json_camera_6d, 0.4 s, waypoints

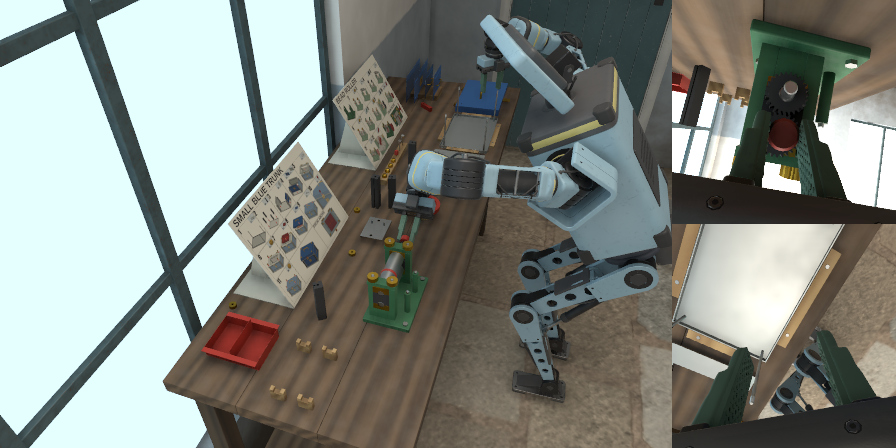R 571 -504 1978, 7 78 62, 94 -25 22, 52. L 195 39 1497, -28 92 -26, 92 18 -34, 23. Base. Camera 1083, -7 -78 -62
{"right": {"position": [0.571, -0.504, 1.978], "rotation": [-0.325, -0.571, 0.753, 0.943, -0.252, 0.216], "gripper": 0.052}, "left": {"position": [0.195, 0.039, 1.497], "rotation": [0.262, 0.338, 0.904, 0.924, 0.183, -0.336], "gripper": 0.023}, "base": [0.000, 0.000, 0.000]}

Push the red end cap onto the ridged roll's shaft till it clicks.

{"right": {"position": [0.571, -0.504, 1.977], "rotation": [-0.325, -0.571, 0.753, 0.943, -0.252, 0.216], "gripper": 0.052}, "left": {"position": [0.193, 0.044, 1.492], "rotation": [0.262, 0.338, 0.904, 0.924, 0.183, -0.336], "gripper": 0.011}, "base": [0.000, 0.001, 0.000]}
